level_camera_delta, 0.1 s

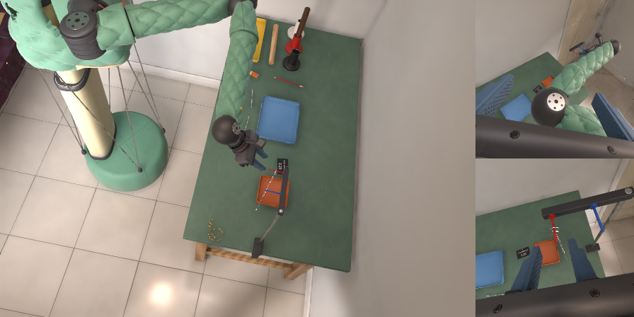R 221 1170 566, 67 74 -12, -18 0 -98, 37. L 110 772 1139, 43 56 -71, -86 3 -51, 110. Camera 1682, 10 89 44, 99 -12 0

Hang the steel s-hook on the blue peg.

R509508500500500500497 L500500500500500500500
